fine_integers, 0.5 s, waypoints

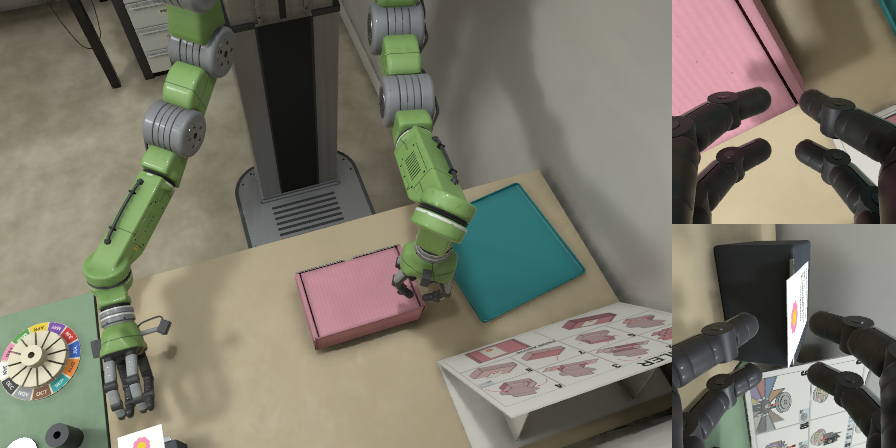R 669 -473 862, 97 1 -23, 23 0 97, 30, tips 18 -23 146, 18 23 147, -18 23 146, -18 -23 147. L 624 77 920, 4 0 -100, 51 86 2, 16, tips 18 16 146, 18 -16 147, -18 -16 147, -18 16 146. Base. Camera 925 -188 1826, -46 15 -88, 30 95 1
66916,-47308,86153,13694,13869,10979,2970,1839,-2265,14629,1842,2305,14672,-1842,2295,14640,-1842,-2296,14675,62386,7748,92030,8211,29925,148,1623,1815,1636,14624,1842,-1586,14685,-1842,-1578,14673,-1842,1565,14628,0,0,0

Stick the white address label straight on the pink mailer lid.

67217,-47380,85584,13624,13670,11008,3006,1839,-2279,14670,1842,2347,14698,-1842,2296,14678,-1842,-2342,14702,62369,7769,92099,8208,29913,145,1611,1817,1688,14695,1842,-1621,14696,-1842,-1612,14684,-1842,1600,14640,4,-8,2
